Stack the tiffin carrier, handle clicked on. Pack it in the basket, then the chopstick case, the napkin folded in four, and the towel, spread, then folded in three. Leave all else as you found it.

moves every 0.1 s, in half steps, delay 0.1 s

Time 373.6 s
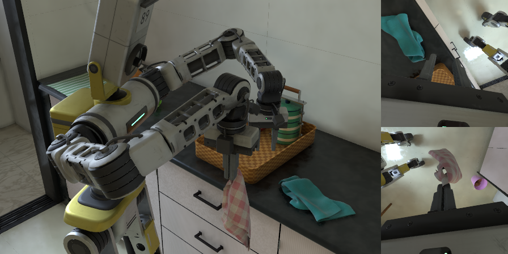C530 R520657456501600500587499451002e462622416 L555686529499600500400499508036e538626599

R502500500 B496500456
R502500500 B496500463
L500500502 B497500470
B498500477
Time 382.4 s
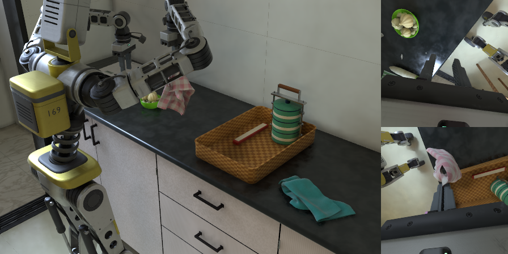C530 R488657640500600500575500566002e505623573 L430686698499600500459500409036e359626706

hold
hold
hold
hold
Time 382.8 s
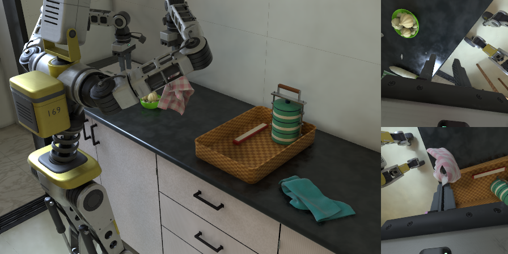C530 R488657640500600500575500566002e505623573 L430686698499600500459500409036e359626706

hold
hold
hold
R488502522500504500500 L479498514500496500500
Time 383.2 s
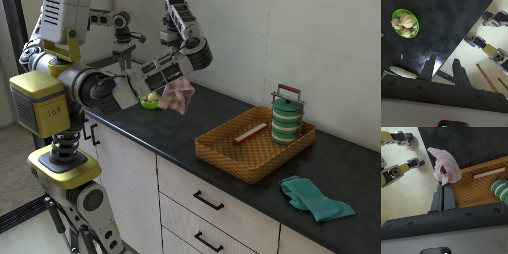C530 R488657640500600500575500566002e505623573 L430686698499600500459500409036e359626706

R473504548500508500500 L456496528500492500500
R455508575500512500500 L430496546500490500500
R446508592502514500500 L414494557500488500500
R442510601502516500500e448490594 L409494560500486500500e409522487
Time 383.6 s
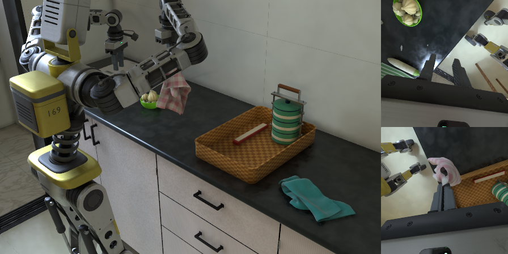C530 R481658652500600500580500561002e502622582 L419685705499600500464500407036e350628706

R439510607502518500500e435490598 L412494559500486500500e418522482
R437510606502518498500e423498597 L428494547500488500500e436520486
R440514605502518498500e415506594 L447494535500490500500
R455528585502514500500e429518576 L472496517
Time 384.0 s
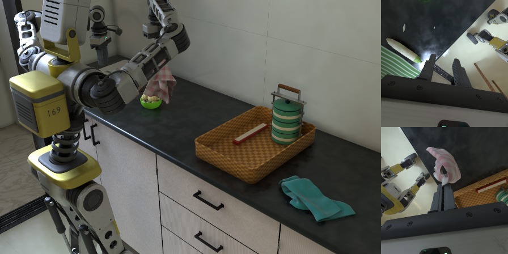C530 R467661675500600501587499550002e488620604 L402683717500600500473500404036e332633703

R474544560502508500500e454526550 L493498507
R504562521500500500500e497528516 L502500500
R525572488500494500500
R536576472500490500500
